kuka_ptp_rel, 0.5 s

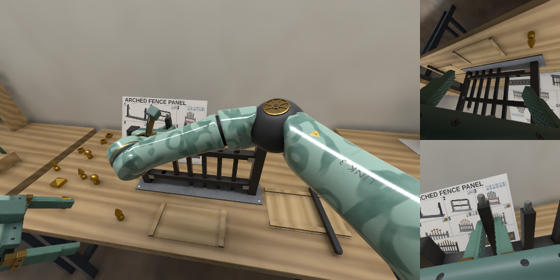R joints 109 -4 -110 78 69 -119 -29, 673 -6 278, 89 -37 -26, -39 -92 0, 15. L joints 67 81 -57 129 118 -57 -12, 448 224 215, 29 -65 -70, 92 40 0, 110. Torso joints 233. Base. Head -14 36. Camera 198 -21 563, 79 -20 -58, -25 -97 0

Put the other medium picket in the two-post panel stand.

R: PTP_REL {A1 -4.63, A2 -1.19, A3 -2.74, A4 -2.36, A5 -3.84, A6 1.61, A7 2.17}
R: GRIP(0.4)
L: PTP_REL {A1 0.00, A2 0.05, A3 0.01, A4 0.07, A5 -0.01, A6 0.03, A7 0.01}
